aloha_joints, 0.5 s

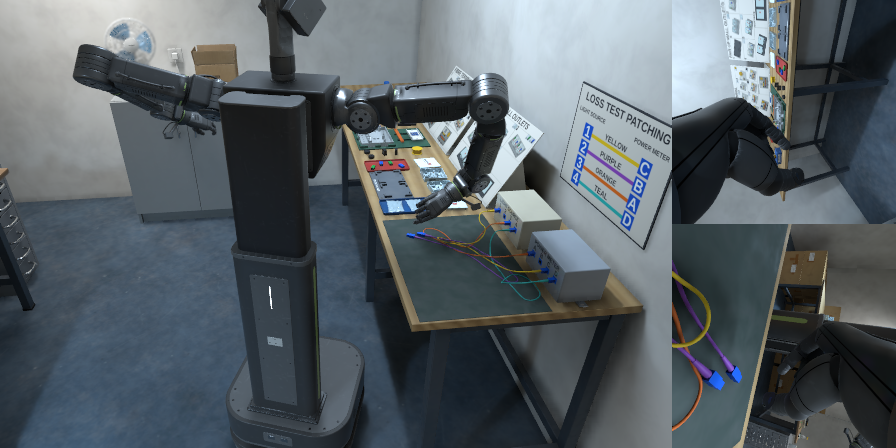R joints 7 105 -73 109 -33 64 -34, 145 -371 69, 27 67 -69, -93 37 0, 14, tips 13 21 104, 13 58 106, 5 37 62, -8 34 55, -18 33 50. L joints 51 129 -87 138 0 17 14, 312 386 218, 70 18 -69, -25 97 0, 13, tips 12 -22 104, 13 -58 106, 5 -37 62, -8 -34 56, -18 -33 50. Torso joints 760. Base. Camera -1170 -445 836, 83 21 -52, 24 -97 -1
[0.883, 2.244, -1.518, 2.401, -0.005, 0.298, 0.238, 0.16, 0.012, -0.022, 0.104, 0.013, -0.058, 0.106, 0.005, -0.037, 0.062, -0.008, -0.034, 0.056, -0.018, -0.033, 0.050, 0.122, 1.826, -1.269, 1.909, -0.568, 1.111, -0.587, 0.17, 0.013, 0.021, 0.104, 0.013, 0.058, 0.106, 0.005, 0.037, 0.062, -0.008, 0.034, 0.055, -0.018, 0.033, 0.050, 0.760, 0.000, 0.000, 0.000]

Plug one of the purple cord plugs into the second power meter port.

[0.883, 2.243, -1.518, 2.401, -0.005, 0.298, 0.238, 0.17, 0.012, -0.022, 0.105, 0.013, -0.058, 0.106, 0.005, -0.037, 0.062, -0.008, -0.034, 0.055, -0.018, -0.033, 0.050, 0.103, 1.752, -1.225, 1.895, -0.681, 1.117, -0.540, 0.17, 0.013, 0.020, 0.104, 0.013, 0.057, 0.106, 0.005, 0.037, 0.062, -0.009, 0.034, 0.055, -0.018, 0.033, 0.050, 0.760, 0.000, 0.000, 0.000]
